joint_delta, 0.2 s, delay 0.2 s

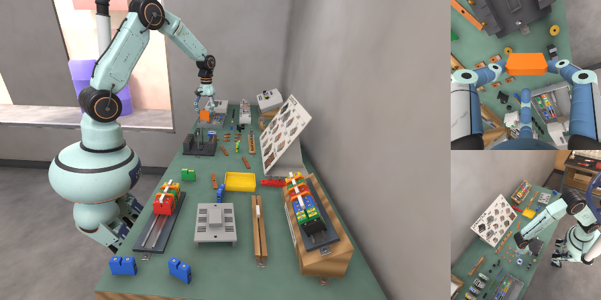R joints -41 24 98 -6 52 -73, 374 328 990, 1 1 -100, -46 89 1, 59, tips 0 -39 147, 35 21 147, -28 16 145. Torso joints 272. Base. Camera 369 -856 1328, 8 90 -44, 100 -8 1

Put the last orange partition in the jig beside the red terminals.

R578367632515496634466t500514496i484485495m510494497 B500500500
